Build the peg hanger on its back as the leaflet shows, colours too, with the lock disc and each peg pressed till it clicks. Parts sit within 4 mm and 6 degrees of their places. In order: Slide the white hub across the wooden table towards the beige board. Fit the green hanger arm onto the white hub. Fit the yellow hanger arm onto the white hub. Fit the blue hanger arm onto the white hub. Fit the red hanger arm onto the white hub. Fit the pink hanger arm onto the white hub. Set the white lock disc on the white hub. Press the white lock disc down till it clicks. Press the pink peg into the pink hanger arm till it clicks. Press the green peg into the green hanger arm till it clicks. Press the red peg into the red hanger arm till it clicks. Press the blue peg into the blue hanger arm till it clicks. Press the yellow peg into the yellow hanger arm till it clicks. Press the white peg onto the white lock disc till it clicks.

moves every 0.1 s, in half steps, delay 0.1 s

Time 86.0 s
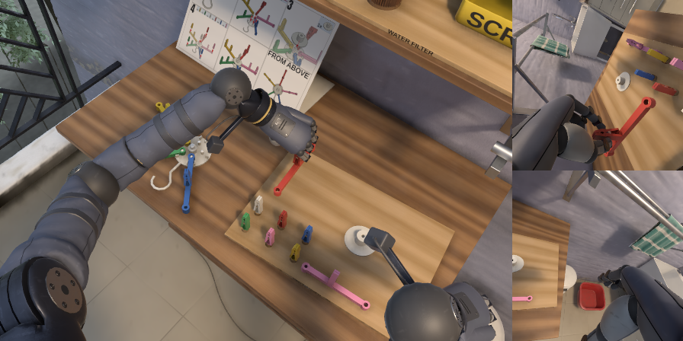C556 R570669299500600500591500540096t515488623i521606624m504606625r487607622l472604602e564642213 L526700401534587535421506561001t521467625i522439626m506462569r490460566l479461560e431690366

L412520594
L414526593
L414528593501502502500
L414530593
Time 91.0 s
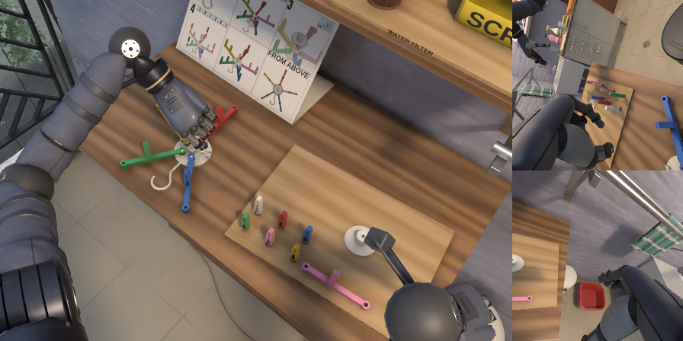C556 R570669299500600500591500540096t515488623i521606624m504606625r487607622l472604602e564642213 L481693396541589521453501588011t521474625i521433626m506462569r490460566l479461560e405686360

L537496395496548499500e502478512
L549498401496548501500e518470524
L558498409498548499500e533464532
L557498428498540499500e538460534
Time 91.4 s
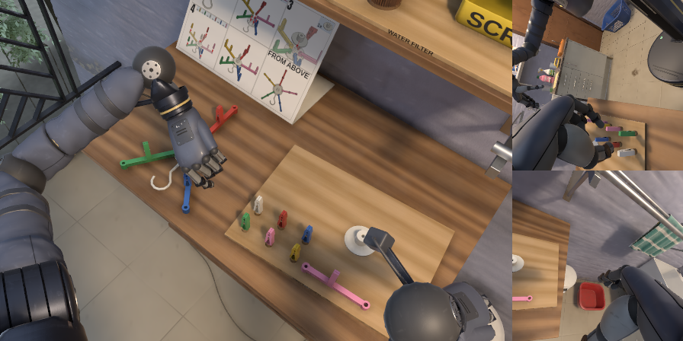C556 R570669299500600500591500540096t515488623i521606624m504606625r487607622l472604602e564642213 L488692373545589505485502599011t521474625i521433626m506462569r490460566l479461560e404680363

L553498446498532499500e537454533
L549500456498528499500e540456529
L548504460498526499500e549474525
L552508465498522499500e565512515
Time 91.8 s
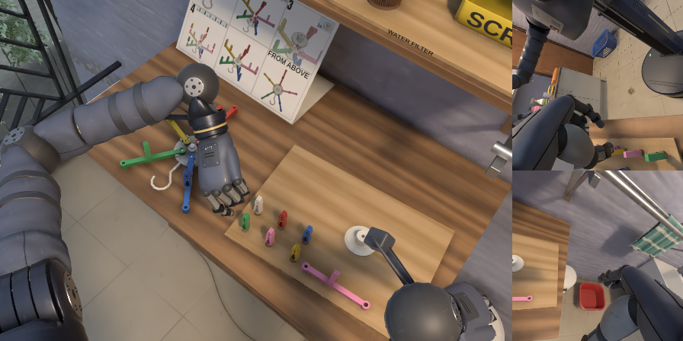C556 R570669299500600500591500540096t515488623i521606624m504606625r487607622l472604602e564642213 L500692358543590491514503599011t521474625i521433626m506462569r490460566l479461560e415669371

L555508468498522499500e581542506
L556510466500522500500
L572520461500526500500
L593534455500530500500e624540487
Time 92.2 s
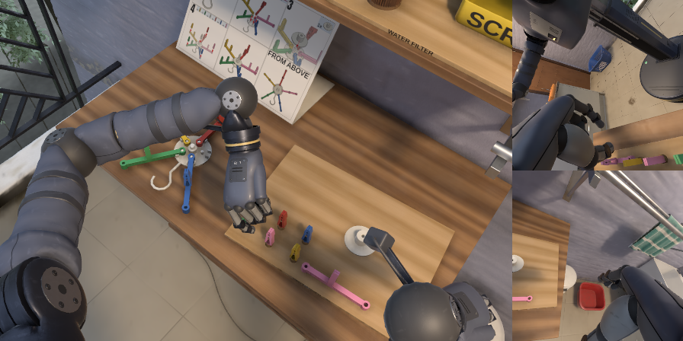C556 R570669300500600500591500540096t515488623i521606624m504606625r487607622l472604602e563642213 L510694351542590484528504596011t521474625i521433626m506462569r490460566l479461560e428676372

L607544454500532500500e627516486
L612550462500528500500e624502481
L607552467500524500500e616494475
L599550474500520500500e605492468
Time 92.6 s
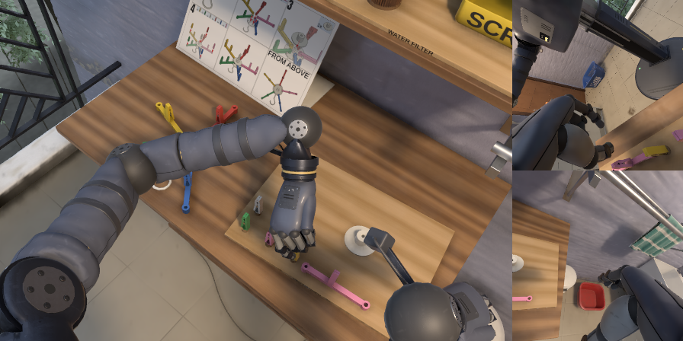C556 R570669299500600500591500540096t515488623i521606624m504606625r487607622l472604602e563642213 L531703342536590475548505587011t521474625i521433626m506462569r490460566l479461560e455682368

L576546483501512498500e580498469
L550542491501504498500e551504476
L524528497
hold
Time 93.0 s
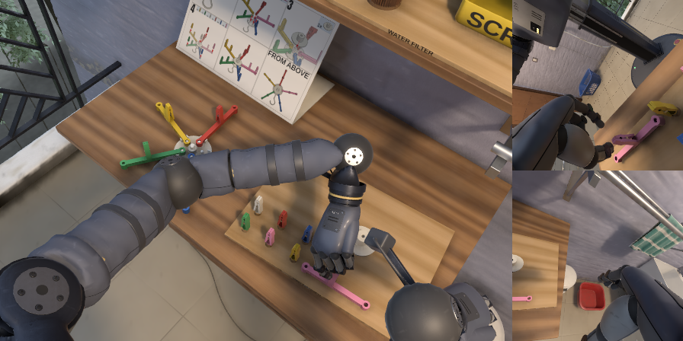C556 R571669299500600500591500540096t515488623i521606624m504606625r487607622l472604602e563642213 L549714337533590471557505582011t521474625i521433626m506462569r490460566l479461560e474681361

L500502500
L500500500500500500500
hold
L500500500
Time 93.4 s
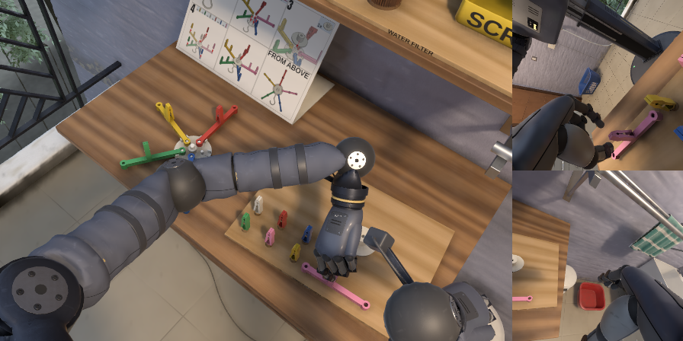C556 R570669299500600500591500540096t515488623i521606624m504606625r487607622l472604602e563642213 L549714337534590471557505582011t521474625i521433626m506462569r490460566l479461560e474681361

L500510500
L498526501
L500536500
L500534500
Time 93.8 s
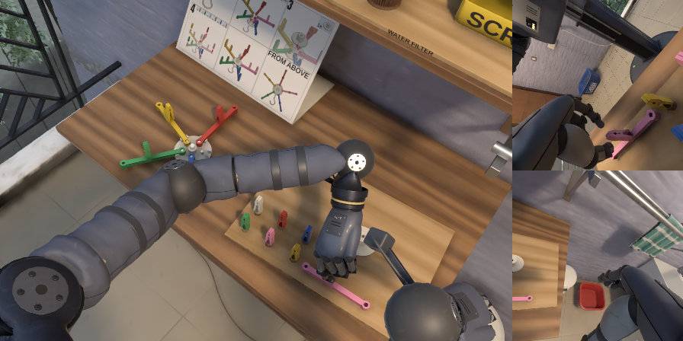C556 R570669299500600500591500540096t515488623i521606624m504606625r487607622l472604602e564642213 L549718338534590471557505582011t521474625i521433626m506462569r490460566l479461560e474683360

L500524500
L500514500
L500506500
L500502500
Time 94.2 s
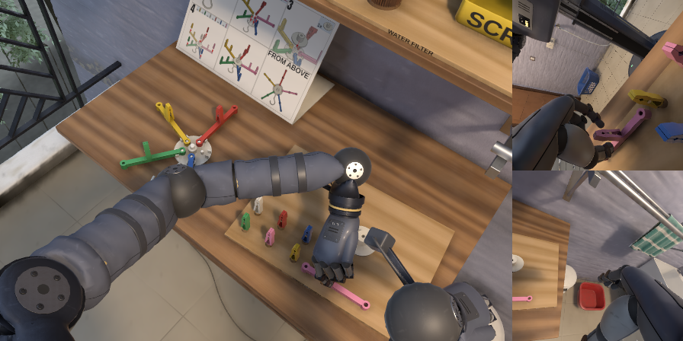C556 R570669299500600500591500540096t515488623i521606624m504606625r487607622l472604602e564642213 L549722338534590471557505582011t521474625i521433626m506462569r490460566l479461560e474684360

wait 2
Lt499497500i499501500
Lt499493500i501503500
Li501503500
Li501503500
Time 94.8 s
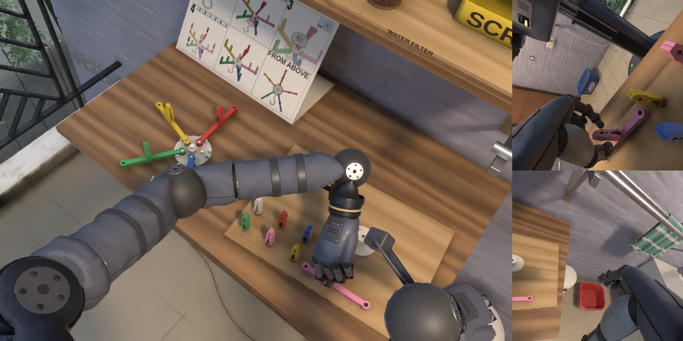C556 R570669299500600500591500540096t515488623i521606624m504606625r487607622l472604602e564642213 L549723338534590471557505582008t520471625i521434626m506462569r490460566l479461560e474684360

Li500504500
hold
Li499505499
Lt500499499i499506498
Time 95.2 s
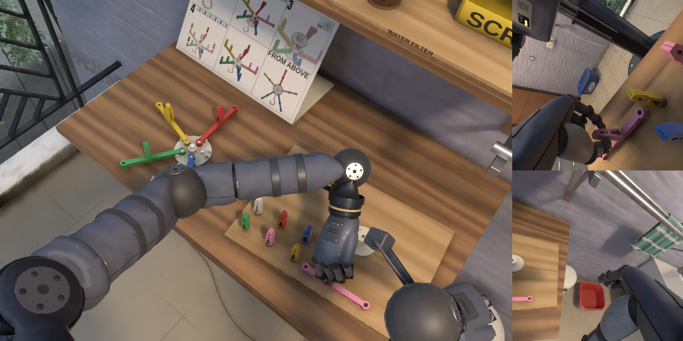C556 R570669299500600500591500540096t515488623i521606624m504606625r487607622l472604602e564642213 L549723338534590471557505582002t520467625i522438626m506462569r490460566l479461560e474684360

Li499506498
Li499506498
Lt502496499
Lt502494499
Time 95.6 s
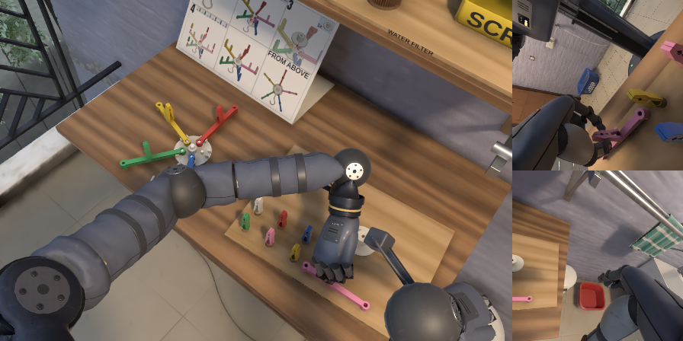C556 R570669299500600500591500540096t515488623i521606624m504606625r487607622l472604602e564642213 L549723338534590471557505582002t520469625i521441625m506462569r490460566l479461560e474684360

L500496500t502491498
L500476500
L500450500
L499420502
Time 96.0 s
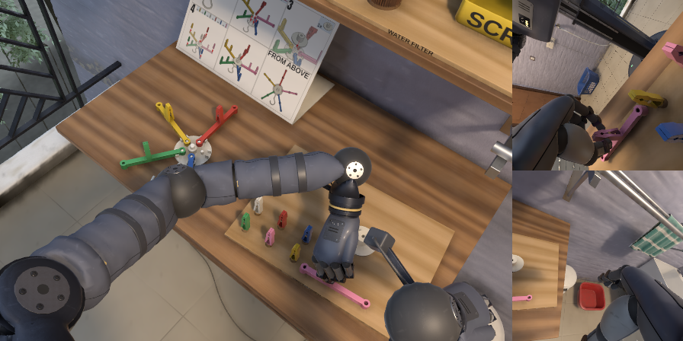C556 R570669299500600500591500540096t515488623i521606624m504606625r487607622l472604602e564642213 L549720338534590471557505582001t521467625i521440625m506462569r490460566l479461560e474683360

L499404511e504450520
L498420540500486500500e490446528
L496448568498470501500e471460530
L491476574498458501500e456486526
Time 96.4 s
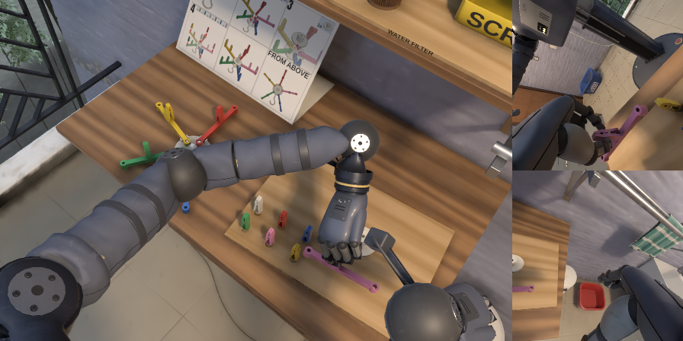C556 R571669299500600500591500540096t515488623i521606624m504606625r487607622l472604602e564642213 L549702344536590474551504586001t521467625i521440625m506462569r490460566l479461560e472673366

L492492569500450500500e444498523
L489500560500446500500
L487498554499444498500
L486498550499444498500
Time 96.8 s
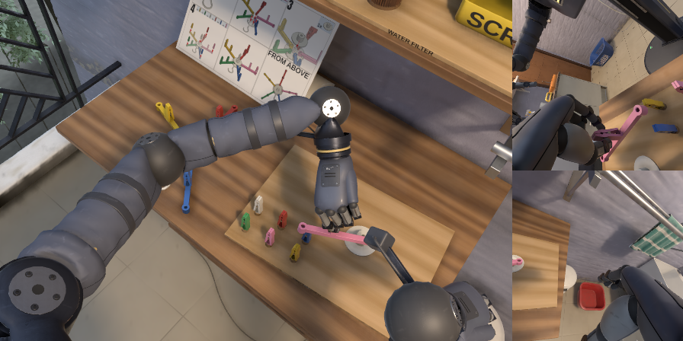C556 R570669300500600500591500541096t515488623i521606624m504606625r487607622l472604602e564642213 L548701358543590488517505598001t521467625i521440625m506462569r490460566l479461560e459673370

L486500548499444498500
L484500545500444500500
L486500542500446500500
L485500540499446498500
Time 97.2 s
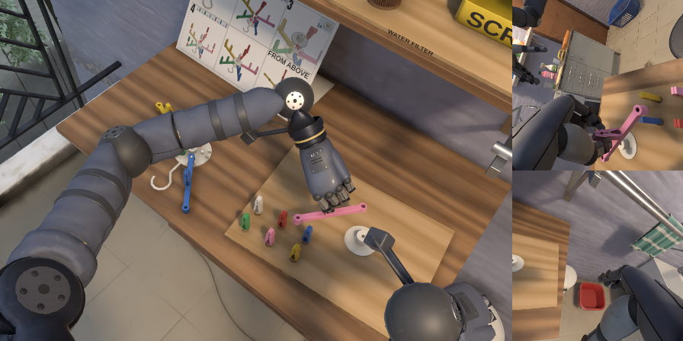C556 R570669300500600500591500540096t515488623i521606624m504606625r487607622l472604602e564642213 L545700369544590506475505597001t521467625i521440625m506462569r490460566l479461560e445673373

L483498539499444498500
L481498535499444498500
L481500535499446498500
L481500535500444500500
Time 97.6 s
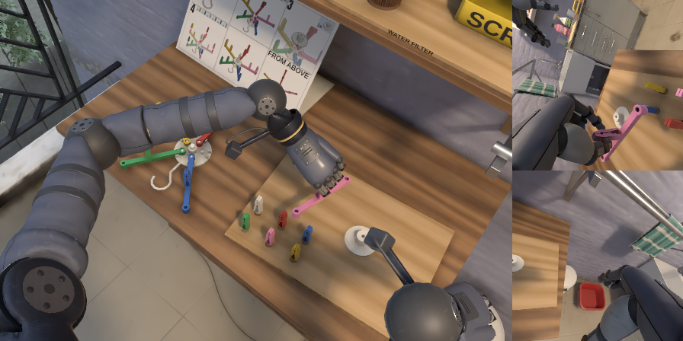C556 R570669299500600500591500540096t515488623i521606624m504606625r487607622l472604602e564642213 L541700377540589521443506582001t521467625i521440625m506462569r490460566l479461560e435670374

L481500533500444500500
L478500532500444500500
L476502530500444500500
L476500530500444500500
